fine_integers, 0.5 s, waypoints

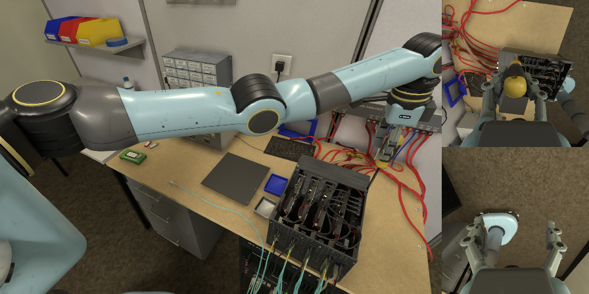R 506 -243 804, -5 0 -100, 0 -100 0, 104. L 550 668 1042, 8 4 -100, 7 -100 -3, 31. Camera 423 132 1419, -42 63 -65, 86 51 -6
50558,-24283,80415,-31393,13,835,10400,54975,66790,104226,-31040,-1115,-1272,3137

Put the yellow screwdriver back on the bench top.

50727,-24131,80307,-31374,8,801,10399,54846,66821,105241,-31108,-1147,-947,0
